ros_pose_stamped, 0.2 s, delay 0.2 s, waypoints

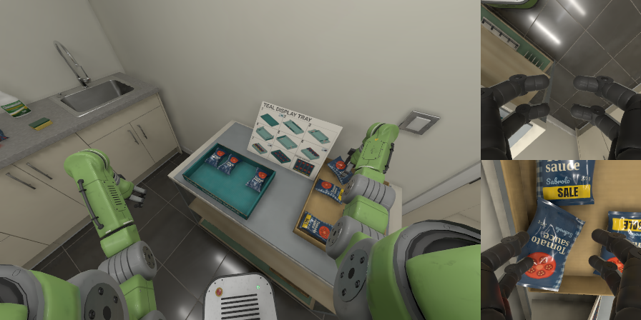R 539 -594 92, 6 -4 -100, -78 62 -7, 72, tips 18 -44 147, 18 44 147, -18 44 147, -18 -44 146. L 435 393 135, 0 0 -100, 0 100 0, 24, tips 19 20 131, 18 -20 131, -18 -20 131, -18 19 130. Base. Camera 111 -9 740, 64 -6 -76, -9 -100 0
right_pose: {position: {x: 0.5393, y: -0.5942, z: 0.0920}, orientation: {x: -0.434, y: 0.900, z: -0.030, w: 0.017}}
right_gripper: {position: 0.0724}
right_thumb: {thumb_x: 0.0181, thumb_y: -0.0442, thumb_z: 0.1467}
right_index: {index_x: 0.0184, index_y: 0.0441, index_z: 0.1468}
right_middle: {middle_x: -0.0184, middle_y: 0.0438, middle_z: 0.1471}
right_ring: {ring_x: -0.0184, ring_y: -0.0442, ring_z: 0.1463}
left_pose: {position: {x: 0.4352, y: 0.3928, z: 0.1350}, orientation: {x: 0.001, y: -1.000, z: -0.001, w: 0.000}}
left_gripper: {position: 0.0238}
left_thumb: {thumb_x: 0.0186, thumb_y: 0.0199, thumb_z: 0.1307}
left_index: {index_x: 0.0184, index_y: -0.0198, index_z: 0.1306}
left_middle: {middle_x: -0.0184, middle_y: -0.0199, middle_z: 0.1307}
left_ring: {ring_x: -0.0184, ring_y: 0.0193, ring_z: 0.1301}
base: {forward: 0.0000, left: 0.0000, turn_left: 0.000}

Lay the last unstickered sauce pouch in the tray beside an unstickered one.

right_pose: {position: {x: 0.5373, y: -0.5941, z: 0.1000}, orientation: {x: -0.394, y: 0.917, z: -0.048, w: 0.049}}
right_gripper: {position: 0.0859}
right_thumb: {thumb_x: 0.0181, thumb_y: -0.0512, thumb_z: 0.1467}
right_index: {index_x: 0.0184, index_y: 0.0511, index_z: 0.1468}
right_middle: {middle_x: -0.0184, middle_y: 0.0518, middle_z: 0.1471}
right_ring: {ring_x: -0.0184, ring_y: -0.0545, ring_z: 0.1464}
left_pose: {position: {x: 0.4352, y: 0.3933, z: 0.1355}, orientation: {x: -0.004, y: -1.000, z: 0.000, w: 0.002}}
left_gripper: {position: 0.0231}
left_index: {index_x: 0.0184, index_y: -0.0201, index_z: 0.1308}
left_middle: {middle_x: -0.0184, middle_y: -0.0189, middle_z: 0.1303}
left_ring: {ring_x: -0.0184, ring_y: 0.0195, ring_z: 0.1308}
base: {forward: -0.0001, left: -0.0002, turn_left: 0.000}
